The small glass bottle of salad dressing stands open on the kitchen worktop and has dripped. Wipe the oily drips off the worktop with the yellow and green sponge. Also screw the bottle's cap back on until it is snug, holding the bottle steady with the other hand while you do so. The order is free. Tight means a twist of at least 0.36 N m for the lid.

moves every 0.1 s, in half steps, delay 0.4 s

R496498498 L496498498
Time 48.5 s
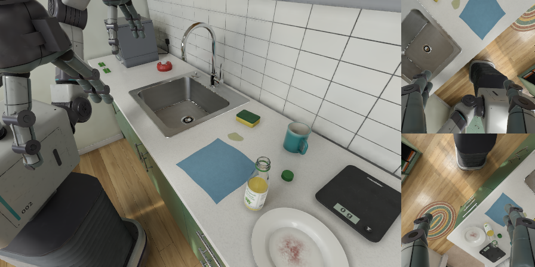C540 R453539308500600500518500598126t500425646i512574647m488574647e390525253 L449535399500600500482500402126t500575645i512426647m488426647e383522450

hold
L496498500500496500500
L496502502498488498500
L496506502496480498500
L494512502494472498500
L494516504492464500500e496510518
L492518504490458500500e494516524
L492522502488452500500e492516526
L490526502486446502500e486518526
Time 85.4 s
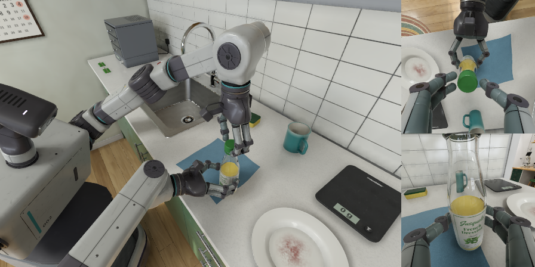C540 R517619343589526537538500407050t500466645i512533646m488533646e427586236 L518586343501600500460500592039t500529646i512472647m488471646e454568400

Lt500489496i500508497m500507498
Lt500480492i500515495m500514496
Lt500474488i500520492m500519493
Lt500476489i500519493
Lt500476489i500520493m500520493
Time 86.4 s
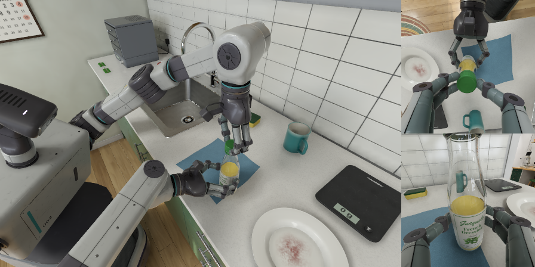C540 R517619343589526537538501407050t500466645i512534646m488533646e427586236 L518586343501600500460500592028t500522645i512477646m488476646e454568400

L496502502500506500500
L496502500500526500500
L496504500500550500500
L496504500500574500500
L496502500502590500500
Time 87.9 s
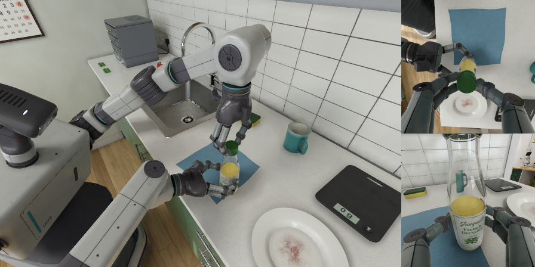C540 R518619343589526536538500407050t500466645i512534646m488533647e427586237 L519587343501600500586500552028t500522645i512477646m488476646e455570400

L496502500502600500500
L496502500502600500500
L496502500500600500500
L496502500500600500500
L496502500500600500500
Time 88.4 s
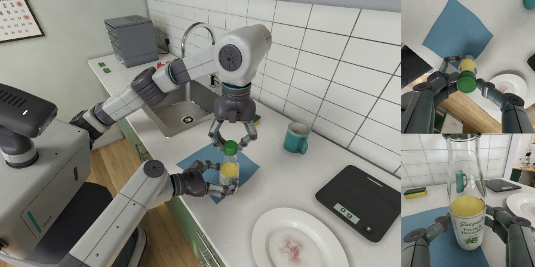C540 R517619343589526536538500407050t500466645i512533646m488533647e427586237 L518587343500600500595500468028t500522645i512477646m488476646e455570399

L496502500500598500500
L494502500500598500500
L494502500500600500500
L496502502500598500500
L496502502500590500500
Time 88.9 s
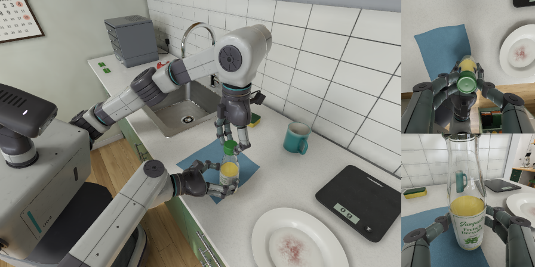C540 R517619343590526536538499407050t500466645i512533646m488533646e427586237 L518587343500600500537500407028t500522645i512477646m488476646e455571399

L496502502500576500500
L496502502500564500500
L496502502500560500500
L496502502500560500500
L496504502500560500500
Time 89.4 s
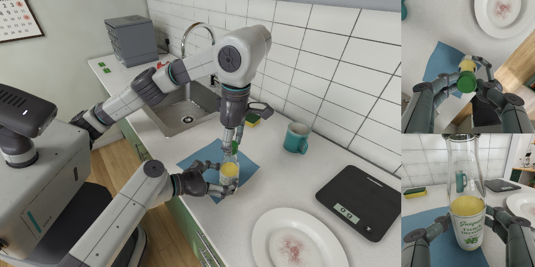C540 R517619343590526536538499407050t500466645i512533646m488533646e427586237 L518587343500600500456500410028t500522645i512477646m488476646e455571399

L496502502500560500500
L496502500500560500500
L494502500500560500500
L494504500500562500500
L496504500500554500500
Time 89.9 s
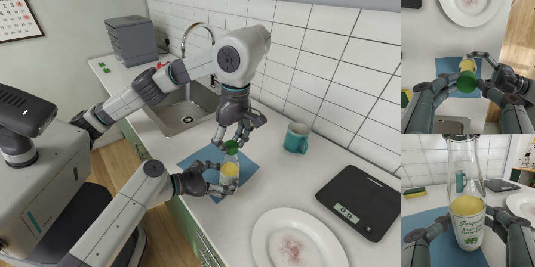C540 R517619343590526536537499407050t500466645i512533646m488533646e427586237 L518587343501600500417501445028t500522645i512477646m488477646e455571400

L496502500500540500500
R498496500500500500500 L496498500500494500500
hold
R496496500
hold
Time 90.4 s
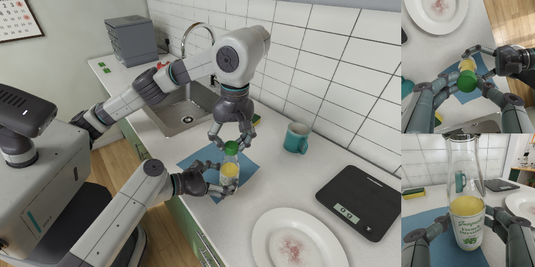C540 R518619342590526535536500407050t500466645i512533646m488532646e427586237 L518587343501600500401501489027t500522645i512477646m488478645e456571401

hold
Lt500482493i500516495m500513496
Lt500494498i500505499m500505499
Lt500501500i500499500m500499500
Lt500501500
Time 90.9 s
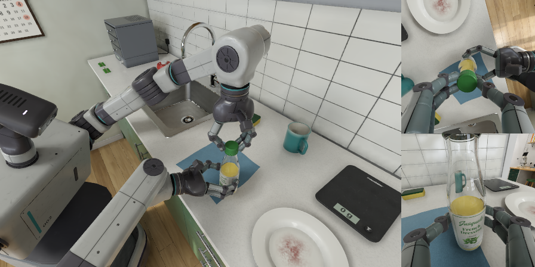C540 R517619342590526534535500406050t500466645i512533646m488533646e427586237 L518587343501600500402501482027t500522645i512477646m488478646e456571401

Lt500501500i500498500m500498500
Lt500501500i500498500m500498500
Lt500506500i500494500m500494500
Lt500514500i500489500m500486500
Lt500512500i500491500m500488501
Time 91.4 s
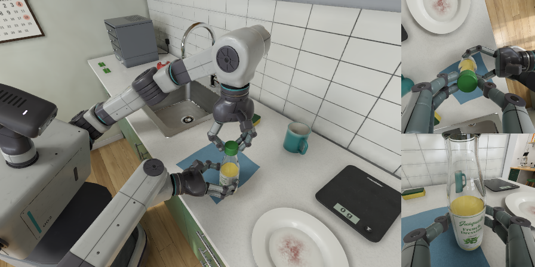C540 R517619342590526535536500407050t500466645i512533646m488533646e427586237 L518587343501600500401501483032t500525645i512475646m488476646e456571401

Lt500507500m500493501
hold
hold
L494494502
L494480502e488484480
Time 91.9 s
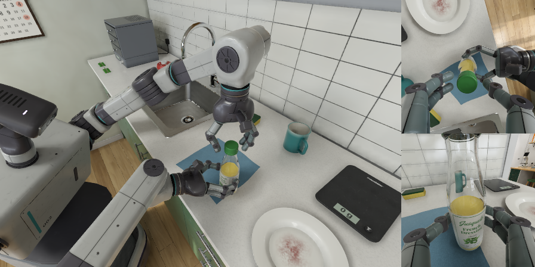C540 R517619342590526535536500407050t500466645i512533646m488533646e427586237 L518587343501600500401501483055t500537645i512465646m488464646e456571401

L494464504e478470470
L484452514e476464482
R498494498 L472452530e480468512
R510496490 L458466554e484474560
R528494480 L446480570e484480594
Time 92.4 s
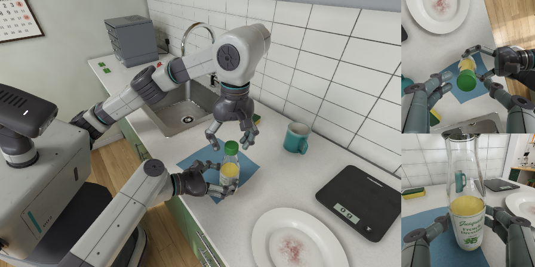C540 R518619343590526535536500407050t500466645i512533646m488533646e427586237 L518585343501600500401501483056t500537646i512464646m488463647e455570400

R542494470 L442490574
R550494462 L446490566
R550494458 L458490548
R550494458 L470492532
R536498470e502504500 L482494514
